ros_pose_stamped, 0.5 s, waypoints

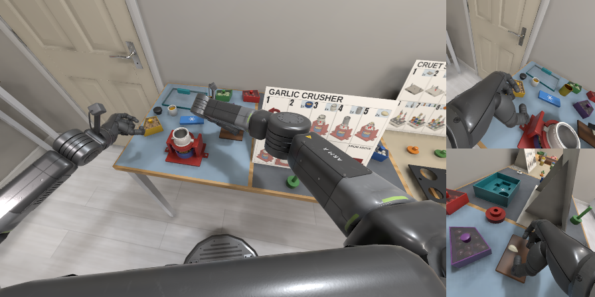R 589 -96 45, 37 -9 -93, -24 -97 0, 27, tips 16 18 107, 16 76 107, 6 44 74, -10 40 66, -21 40 60. L 515 253 162, 45 -64 -63, -82 -57 0, 17, tips 17 -24 106, 17 -70 108, 6 -44 74, -10 -40 66, -21 -39 60. Base. Head -5 53. Camera 67 -4 597, 59 -5 -81, -9 -100 0
right_pose: {position: {x: 0.5886, y: -0.0955, z: 0.0446}, orientation: {x: 0.974, y: -0.118, z: 0.191, w: 0.023}}
right_gripper: {position: 0.0272}
right_thumb: {thumb_x: 0.0163, thumb_y: 0.0176, thumb_z: 0.1067}
right_index: {index_x: 0.0162, index_y: 0.0760, index_z: 0.1075}
right_middle: {middle_x: 0.0063, middle_y: 0.0436, middle_z: 0.0741}
right_ring: {ring_x: -0.0098, ring_y: 0.0404, ring_z: 0.0663}
right_little: {little_x: -0.0214, little_y: 0.0395, little_z: 0.0596}
left_pose: {position: {x: 0.5153, y: 0.2527, z: 0.1621}, orientation: {x: 0.799, y: -0.417, z: 0.384, w: 0.199}}
left_gripper: {position: 0.0174}
left_thumb: {thumb_x: 0.0169, thumb_y: -0.0243, thumb_z: 0.1062}
left_index: {index_x: 0.0169, index_y: -0.0697, index_z: 0.1078}
left_middle: {middle_x: 0.0060, middle_y: -0.0436, middle_z: 0.0742}
left_ring: {ring_x: -0.0100, ring_y: -0.0401, ring_z: 0.0659}
left_little: {little_x: -0.0210, little_y: -0.0394, little_z: 0.0596}
base: {forward: 0.0000, left: 0.0000, turn_left: 0.000}
head: {pan: -0.087, tilt: 0.933}

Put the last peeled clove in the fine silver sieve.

right_pose: {position: {x: 0.6006, y: -0.1009, z: 0.0124}, orientation: {x: 0.974, y: -0.109, z: 0.198, w: 0.022}}
right_gripper: {position: 0.0168}
right_thumb: {thumb_x: 0.0168, thumb_y: 0.0231, thumb_z: 0.1067}
right_index: {index_x: 0.0178, index_y: 0.0657, index_z: 0.1075}
right_middle: {middle_x: 0.0063, middle_y: 0.0437, middle_z: 0.0746}
right_ring: {ring_x: -0.0098, ring_y: 0.0404, ring_z: 0.0667}
right_little: {little_x: -0.0213, little_y: 0.0392, little_z: 0.0594}
left_pose: {position: {x: 0.5154, y: 0.2528, z: 0.1620}, orientation: {x: 0.799, y: -0.417, z: 0.384, w: 0.199}}
left_gripper: {position: 0.0177}
left_thumb: {thumb_x: 0.0171, thumb_y: -0.0233, thumb_z: 0.1067}
left_index: {index_x: 0.0167, index_y: -0.0695, index_z: 0.1078}
left_middle: {middle_x: 0.0061, middle_y: -0.0438, middle_z: 0.0736}
left_ring: {ring_x: -0.0101, ring_y: -0.0405, ring_z: 0.0658}
left_little: {little_x: -0.0211, little_y: -0.0395, little_z: 0.0593}
